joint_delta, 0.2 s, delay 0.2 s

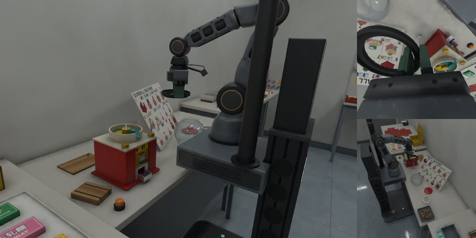R joints -15 -24 142 -1 63 -28, 272 53 287, -1 -1 -100, -69 73 0, 16. Torso joints 475. Base. Camera -221 855 464, 50 -82 -29, -85 -53 5

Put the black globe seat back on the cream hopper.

R299629405508465698484 B500500500
